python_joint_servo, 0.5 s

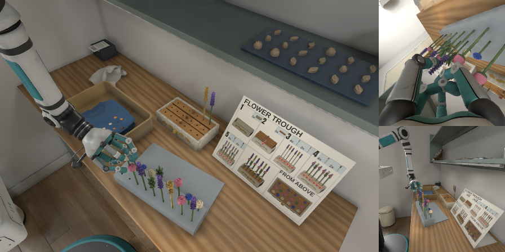R joints -34 49 128 106 -61 -93, 425 -5 226, 30 -81 -50, 94 34 0, 39, tips 0 -22 147, -10 3 116, 18 24 146, -18 24 147, 20 7 91. Torso joints 885. Base. Camera 294 -403 847, 47 46 -76, 72 -70 2
arm.servo_j([-0.600, 0.855, 2.241, 1.843, -1.058, -1.616])
arm.gripper.move(0.039)
arm.move_thumb(0.000, -0.022, 0.147)
arm.move_index(-0.010, 0.003, 0.116)
arm.move_middle(0.018, 0.024, 0.146)
arm.move_ring(-0.018, 0.024, 0.147)
arm.move_little(0.020, 0.007, 0.091)
torso.move(0.885)
base.move(0.000, 0.000, 0.000)

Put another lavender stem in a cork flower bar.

arm.servo_j([-0.524, 0.851, 2.256, 1.762, -1.053, -1.606])
arm.move_index(-0.013, 0.004, 0.112)
arm.move_middle(0.017, 0.024, 0.147)
arm.move_little(0.020, 0.007, 0.094)
